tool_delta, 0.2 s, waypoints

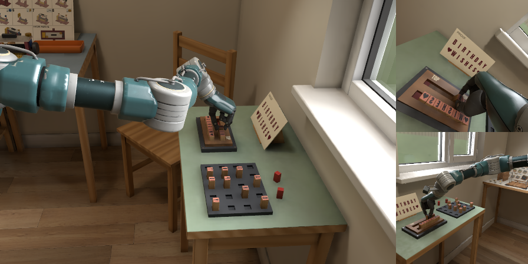R 96 635 1050, -1 100 1, 100 1 8, 4, tips 15 33 125, 16 59 125, 7 45 63, -10 43 56, -22 41 51. Base. Camera 687, 2 53 85, 100 -3 0

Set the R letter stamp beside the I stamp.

R497500504500500500496t501509498i501491498r500500500l500500500 B500500500
